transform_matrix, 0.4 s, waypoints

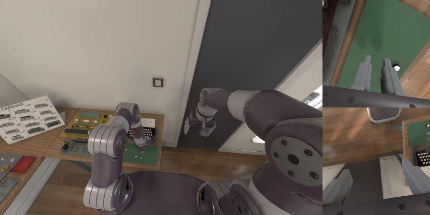R 322 -139 442, 0 0 -100, 0 100 0, 94. L 362 180 51, 0 0 -100, -97 -24 0, 22. Base. Camera 22 7 931, 67 6 -74, 9 -100 0
right matrix: -1.000 0.000 -0.004 0.322 0.000 1.000 0.000 -0.139 0.004 0.000 -1.000 0.442; gripper: 0.094
left matrix: 0.241 -0.971 0.004 0.362 -0.971 -0.241 0.000 0.180 0.001 -0.004 -1.000 0.051; gripper: 0.022
base: 0.000 0.000 0.000

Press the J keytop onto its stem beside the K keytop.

right matrix: -1.000 0.000 -0.002 0.321 0.000 1.000 0.000 -0.139 0.002 0.000 -1.000 0.442
left matrix: 0.876 -0.483 -0.005 0.315 -0.483 -0.876 -0.002 0.186 -0.003 0.004 -1.000 0.038
